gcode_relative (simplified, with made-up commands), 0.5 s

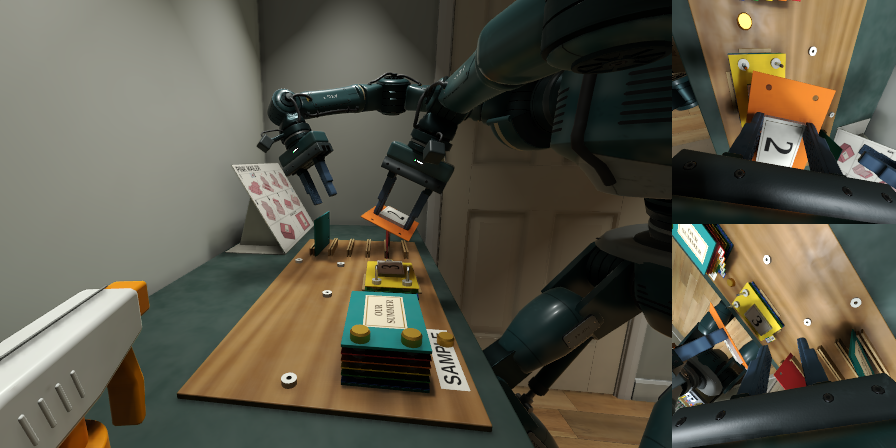R 491 -260 813, -36 32 -88, 63 -61 -48, 34. L 378 -141 786, 33 -24 -91, 79 -47 40, 50. Base. Camera 578 390 887, -17 -96 -21, -98 17 0

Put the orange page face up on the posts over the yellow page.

T1 G91 G1 X42.5 Y-27.7 Z-79.4 A-13.8 B-15.0 C-0.9 S31.0
T2 G91 G1 X-2.0 Y-5.7 Z-41.0 A9.7 B14.2 C10.9 S44.8
